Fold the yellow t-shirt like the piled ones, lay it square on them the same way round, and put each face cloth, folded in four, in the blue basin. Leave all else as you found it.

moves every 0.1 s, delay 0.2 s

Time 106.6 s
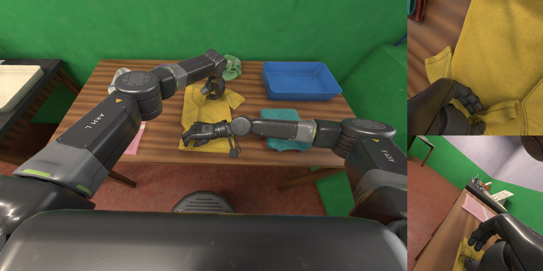C560 R487635316454589501411455504029t515525624i524569625m506568625r490541565l478539556e601583293 L506634387452575546421441514028t516474624i524431626m506430625r490459565l479461559e462566314

Rl501500501
Rl501500501 Lt500499500
Rt500501500
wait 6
R500492499500500499500e500488506 L499490498500499498500
R501483499500500497500e501476511 L498481497498497495500
R502474499500500495500e502464514 L495470496497496492500
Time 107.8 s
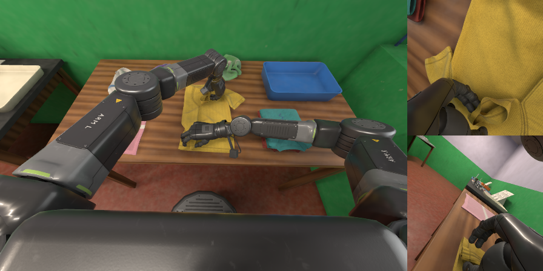C560 R487635316455589500411455504031t515524624i524570625m506570625r490541566l479540559e601582294 L506634386452575546421441514031t515476624i523430625m506430625r490460566l478461559e461565314

R504470499500500494500e502460513 L492465493496495491500
R509469500499501493500 L489465490495494490500
R515471500499502493500 L486469486494494490500
R524474502499503493500 L480473481494495491500
R532476505499503493500 L475474477494495491500e452489499
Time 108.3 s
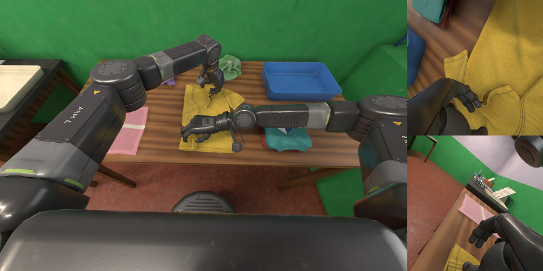C560 R491623316463593500407463505031t515524624i524570625m506570625r490541566l479540559e604563299 L503620383460584538412453510031t515476624i523430625m506430625r490460566l478461559e446559316

R539478508499503493500 L470477474494495492500
R544480510499504493500 L467480471494495492500
R548481512499504493500e527485474 L464482469494495492500
R550484514499504493500e524487474 L464484467494495491500
R548487516498503493500e520490477 L466487467494495491500
